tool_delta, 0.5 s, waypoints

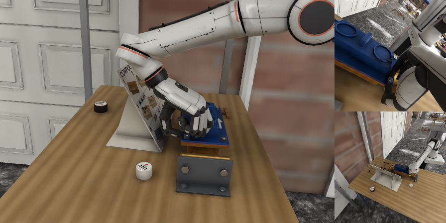R 80 408 745, 7 100 0, 99 -7 -13, 13, tips 25 42 155, 25 91 157, 9 62 106, -14 57 94, -30 55 84. Base. Camera 516, 2 40 92, 100 -6 0

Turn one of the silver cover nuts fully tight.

R499499499498500499491t500507500i501495500m500500500r500500500l500500500 B500500500
